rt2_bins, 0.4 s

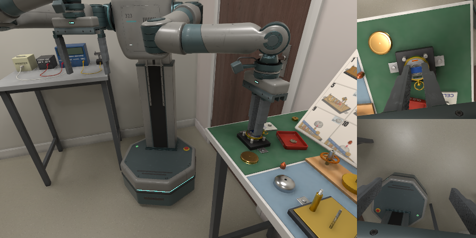R 511 -104 191, 0 0 -100, 0 -100 0, 128. L 630 459 48, 0 0 -100, -93 -37 0, 20. Camera 1161 285 375, -87 -10 -49, -10 99 -2

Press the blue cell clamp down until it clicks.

0 128 129 128 128 128 128 0 128 129 137 128 129 128 165
